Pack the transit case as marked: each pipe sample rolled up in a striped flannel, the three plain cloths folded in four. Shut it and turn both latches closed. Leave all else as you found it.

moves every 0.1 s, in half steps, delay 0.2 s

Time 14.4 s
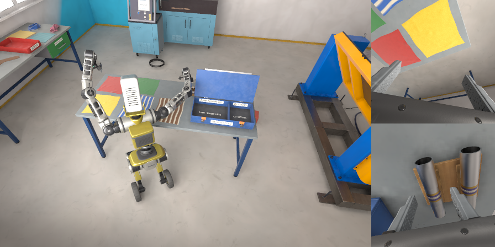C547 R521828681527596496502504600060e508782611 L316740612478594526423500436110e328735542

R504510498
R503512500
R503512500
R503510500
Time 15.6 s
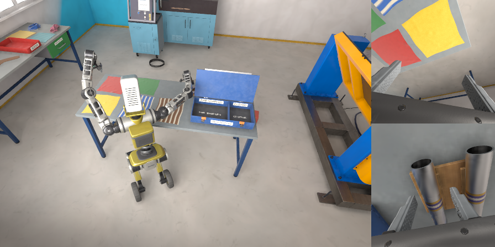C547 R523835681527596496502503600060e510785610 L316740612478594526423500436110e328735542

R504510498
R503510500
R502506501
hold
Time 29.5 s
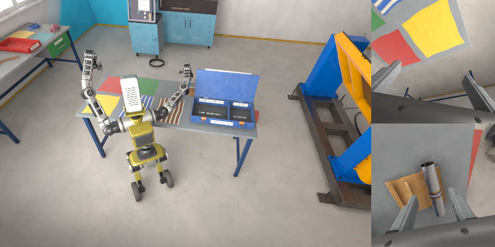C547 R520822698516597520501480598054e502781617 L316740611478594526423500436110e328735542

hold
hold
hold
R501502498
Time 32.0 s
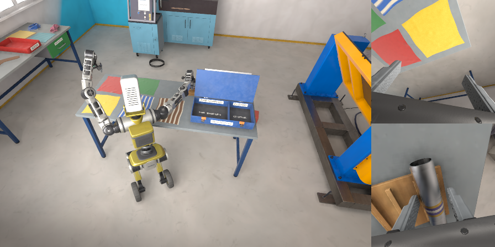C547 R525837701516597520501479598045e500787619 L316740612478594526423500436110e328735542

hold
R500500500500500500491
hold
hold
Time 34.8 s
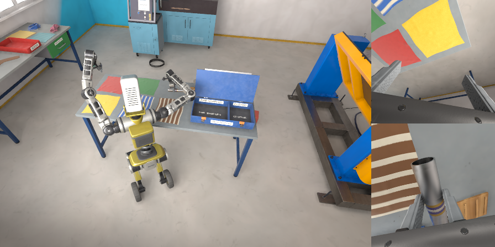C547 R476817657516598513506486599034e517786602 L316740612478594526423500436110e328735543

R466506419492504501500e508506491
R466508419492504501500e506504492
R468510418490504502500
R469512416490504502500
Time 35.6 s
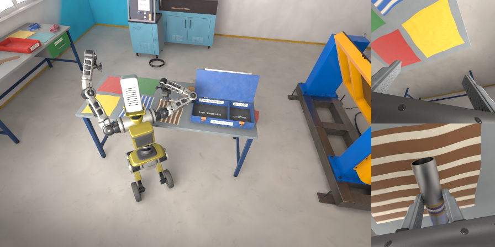C547 R463821621516599503512496599034e520788599 L316740612478594526423500436110e328735543

R486514446
R494504482
hold
R498498499497500500500
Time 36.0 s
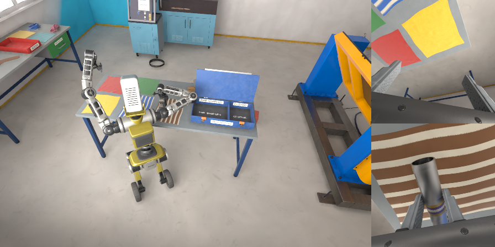C547 R459825607516599499514499599034e520788599 L316740611478594526423500436110e328735543

hold
R500498500
R500502500497500500500
R500520500489500501500
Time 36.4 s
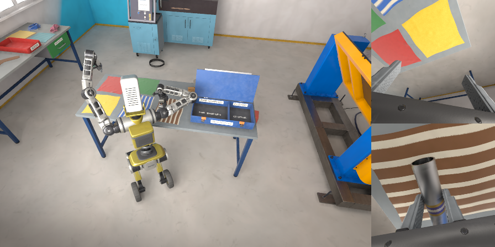C547 R459825607515599497514500599034e520788599 L316740612478594526423500436110e328735543

R500538500477500502500
R500546500472502502500
R498544499473502504500
R498526499485500503500
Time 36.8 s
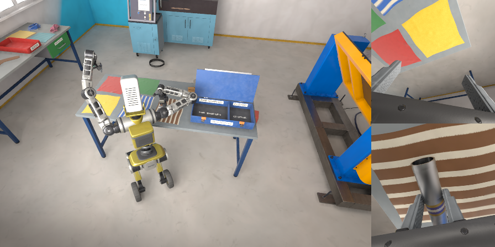C547 R459831607514598485514513598034e520790599 L316740612478594526423500436110e328735543

hold
R500498500
hold
hold
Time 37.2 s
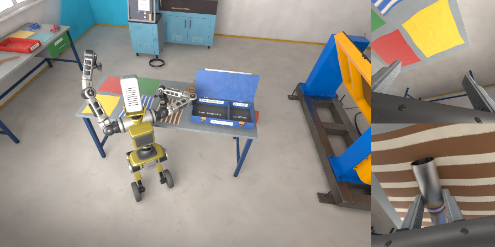C547 R458836607512596476514522596034e520791599 L316740612478594526423500436110e328735543

R500502500
R500506500
R500508500
R500506500
R500506500
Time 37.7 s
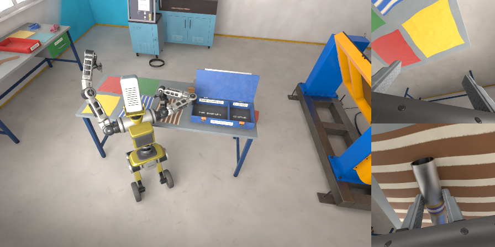C547 R458837607513596476514522596034e520792599 L316740612478594526423500436110e328735543

R500508500
R500508500499500502500
R501506498
R501506498
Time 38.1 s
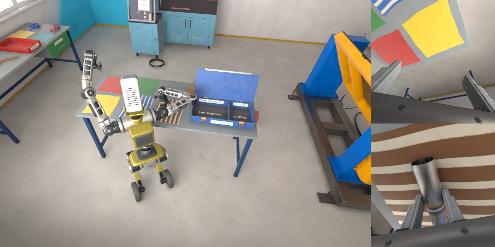C547 R458839607512596476514522596034e520792599 L316740612478594526423500436110e328735543

R500498500
hold
hold
hold
hold
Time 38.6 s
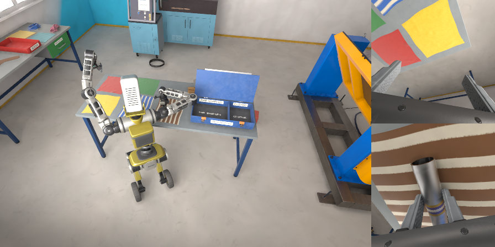C547 R458839607512596476514523596034e520793599 L316740612478594526423500436110e328735543

hold
R500500500500500500510
R500500500500500500509
hold
hold
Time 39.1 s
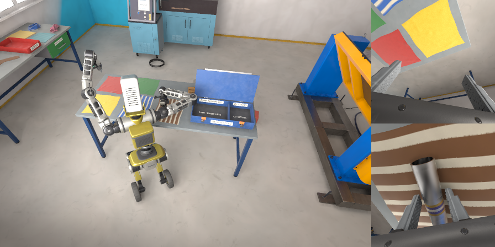C547 R458839607512596476514523596044e520793599 L316740611478594526423500436110e328735543

R500500500500500500508
hold
hold
hold
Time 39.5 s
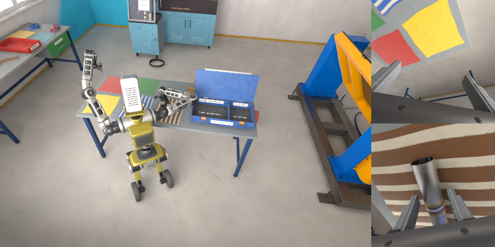C547 R458839607512596476514523596051e520793599 L316740612478594526423500436110e328735543

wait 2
R496476505
R492452512
R493444515501500498500
R498446514
R503448515
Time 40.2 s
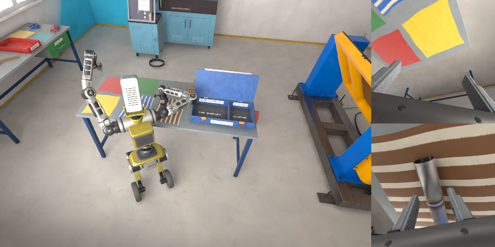C547 R457832608512596476514522596051e519789601 L316740611478594526423500436110e328735543

R506448518
R506450521
R508454522e493468499
R507470514e497470495
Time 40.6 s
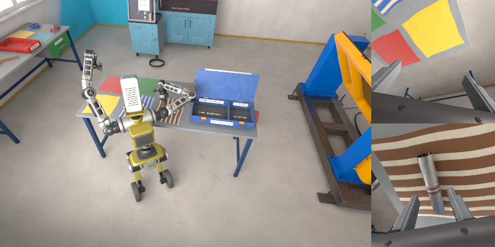C547 R458820612512596476514522597051e517785602 L316740612478594526423500436110e328735543

R503488505
R502500501
hold
hold
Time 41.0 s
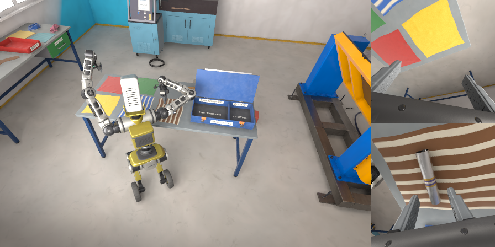C547 R459815615512596476514522596051e517782602 L316740611478594526423500436110e328735542

B499500495
B496500485
B493500471
L503498500 B489500458
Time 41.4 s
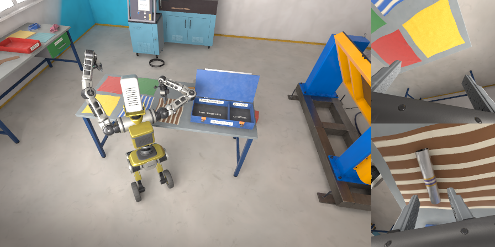C547 R461815613512596476516522596051e519782599 L318740613479594526422500437110e329735543

R503500500 B487501446
L503500500 B485501438
B483501432
L502500501 B482501428
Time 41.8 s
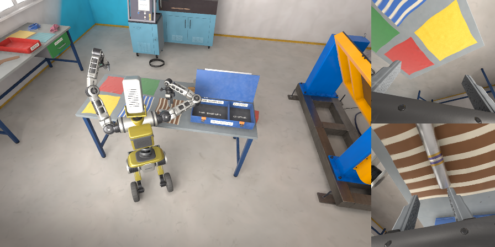C547 R477815599508596474531522592051e531782576 L335740622483594529413500450110e335735551

B482501427
B483501430
B484501435
R498500499 B486501442
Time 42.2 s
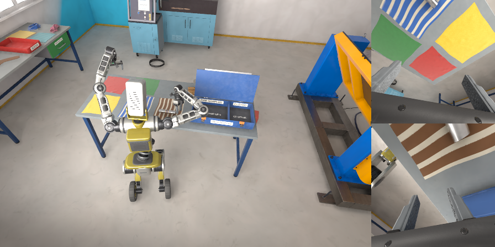C547 R495815575502596473550522583051e542782541 L362740629490594532404500471110e346735561

B488501451
L497500500 B491501463
B494500477
R500500503 B498500490
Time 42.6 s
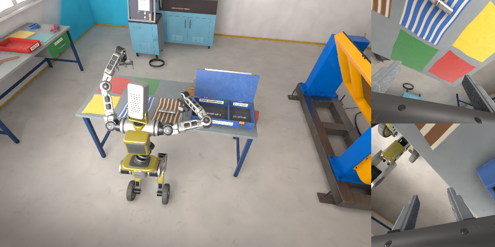C547 R503815557498596473563522575051e545782516 L380740630495594533401500486110e354735565

R500500503 L497500500
hold
hold
R500500500
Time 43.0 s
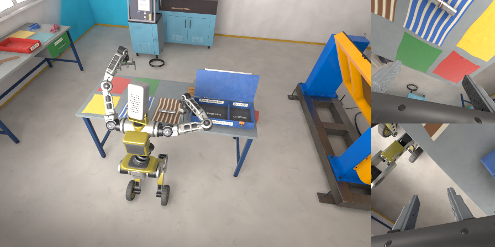C547 R504815555498596473564522574051e545782513 L381740630496594534401500487110e354735566

hold
hold
R496500505501506498500 L507514495498486496496
R492502509501510498500 L512528492496470492493
R489502509504512498500 L512534489498466490500
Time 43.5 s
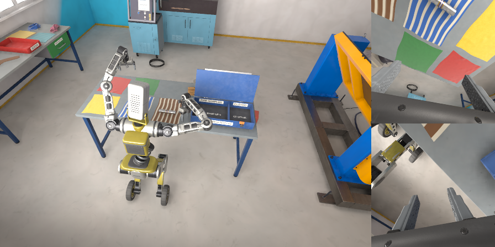C547 R504815555498596473564522573051e545782514 L382740630496594533401500486110e353735566

R489502509504514498497 L513534488498466490496
R491502508504512498500 L516532487496466489500
R491502511501512498500 L517534489495466490496
R491502511503512497500 L516534487495466490500
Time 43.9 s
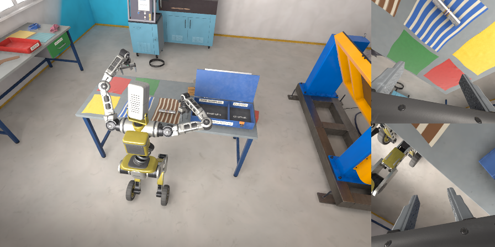C547 R501816557497597476572519567048e545780515 L385748627494595530408507461099e349736565

R491502511504512498500 L516534487496466489497
R489502509504514498500 L517532486496466489500
R489502509501514498500 L517532486495466490496e495496493
R491502511501512498500 L517534486495466490500e496496492
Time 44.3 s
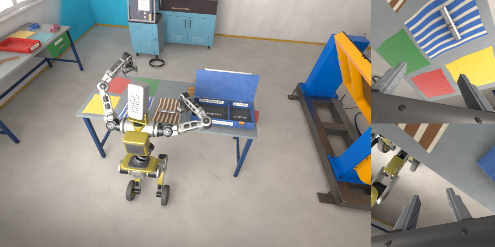C547 R499816560496598478578517560048e544779516 L388755625494597526422512438092e347736565

R492502509504512498500 L520534486498466490496
R492500509504512498500 L520532486498466490500
R489500509504512498500 L520532483496466489496
R489502509503512497500 L520534483495466490500
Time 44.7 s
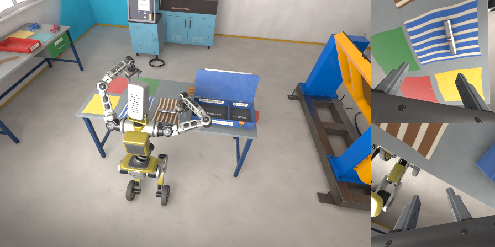C547 R497817562495598481584514553048e544778517 L393763622495598522442515420084e346735564

R491502511503512497500 L521534484495466490497
R491502511503512500500 L523534485498466490500
R492502509503514500497 L523532482498468490496
R492502509504514498500 L521532481496468489500e492508509
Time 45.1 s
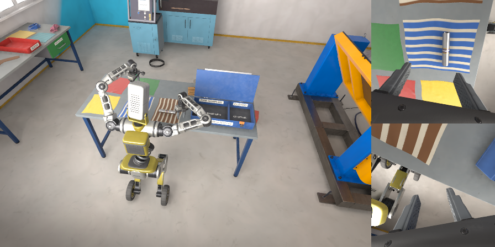C547 R495817564495599483589512545048e543776519 L397770618497598517467516407077e346735563

R491502511503512497500 L523534482495466490496e490512515
R489502509503512497500 L523534485495466490500e495506509
R489502509504512498500 L523532482496466492500e502500501
R491502511504512498500 L524534481497464495500e505504504
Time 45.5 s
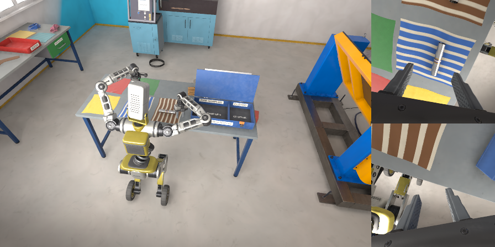C547 R493817566495599486593509536045e542774520 L402778614500599514493514401069e344737565

R491500511501512498500 L523534482497464497495e505506510
R491500511501512498500 L523534482497466497500
R492502509504512498500 L525532479497466497497
R492502509504512498500 L525534477497464497500
